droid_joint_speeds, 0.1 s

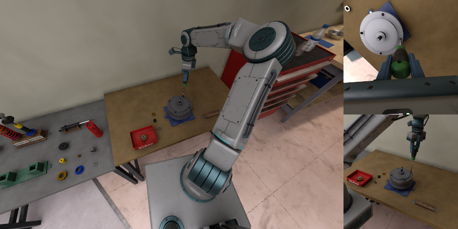R joints 48 44 60 93 -40 66 133, 590 -80 272, 0 2 -100, 93 -36 0, 31. Torso joints 597. Base. Head -12 55. Camera -8 135 797, 55 -12 -82, -22 -98 0

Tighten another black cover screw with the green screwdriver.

[-0.34, -0.26, -0.61, 0.00, 0.43, -0.21, 1.71, 0.80, 0.006, 0.000, 0.000, 0.00, 0.00, 0.00]
